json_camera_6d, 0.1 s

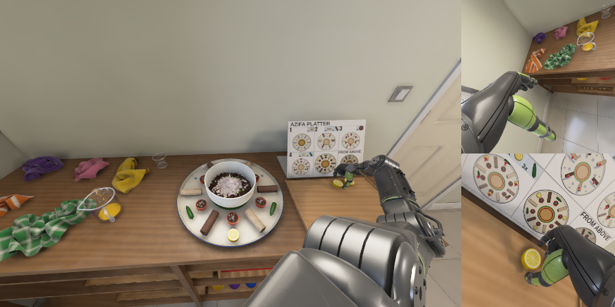R 547 138 771, 0 80 61, -5 -60 79, 40, tips 15 9 125, 15 84 125, 7 43 74, -10 40 66, -21 39 59. L -511 214 -40, 0 80 60, 64 46 -61, 96, tips 15 12 123, 21 -106 124, 4 -106 125, -13 -107 122, -28 -104 102. Base. Head -40 37. Camera 614, 0 -80 -60
{"right": {"position": [0.547, 0.138, 0.771], "rotation": [-0.999, 0.034, -0.039, -0.052, -0.604, 0.795], "gripper": 0.040, "thumb": [0.015, 0.009, 0.125], "index": [0.015, 0.084, 0.125], "middle": [0.007, 0.043, 0.074], "ring": [-0.010, 0.040, 0.066], "little": [-0.021, 0.039, 0.059]}, "left": {"position": [-0.511, 0.214, -0.040], "rotation": [0.766, -0.389, 0.511, 0.642, 0.463, -0.611], "gripper": 0.096, "thumb": [0.015, 0.012, 0.123], "index": [0.021, -0.106, 0.124], "middle": [0.004, -0.106, 0.125], "ring": [-0.013, -0.107, 0.122], "little": [-0.028, -0.104, 0.102]}, "base": [0.000, 0.000, 0.000], "head": [-0.697, 0.649]}

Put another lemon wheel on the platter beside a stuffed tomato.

{"right": {"position": [0.547, 0.145, 0.777], "rotation": [-0.999, 0.035, -0.038, -0.052, -0.605, 0.794], "gripper": 0.040, "thumb": [0.015, 0.009, 0.125], "index": [0.015, 0.085, 0.125], "middle": [0.007, 0.043, 0.074], "ring": [-0.010, 0.040, 0.066], "little": [-0.021, 0.039, 0.059]}, "left": {"position": [-0.510, 0.214, -0.040], "rotation": [0.766, -0.390, 0.511, 0.642, 0.463, -0.611], "gripper": 0.096, "thumb": [0.015, 0.012, 0.123], "index": [0.021, -0.106, 0.124], "middle": [0.004, -0.106, 0.125], "ring": [-0.013, -0.107, 0.122], "little": [-0.028, -0.104, 0.102]}, "base": [0.000, 0.000, 0.000], "head": [-0.697, 0.649]}
